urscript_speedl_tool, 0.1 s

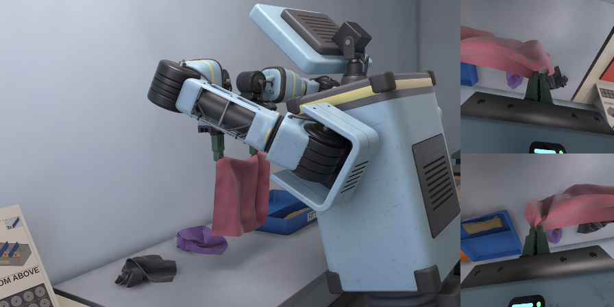R 64 206 1516, 0 100 1, -60 1 -80, 3. L -42 201 1378, 0 100 0, -61 0 -79, 2. Base. Camera 534, -1 14 99, 100 5 0

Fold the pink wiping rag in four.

speedl(in_tool([-0.112, -0.006, 0.019, 0.00, 0.03, 0.00]), a=5) # right
rq_move(243) # right
speedl(in_tool([-0.113, -0.006, 0.016, 0.00, 0.00, 0.00]), a=5) # left
rq_move(255) # left
set_base([0.000, 0.000, 0.00])
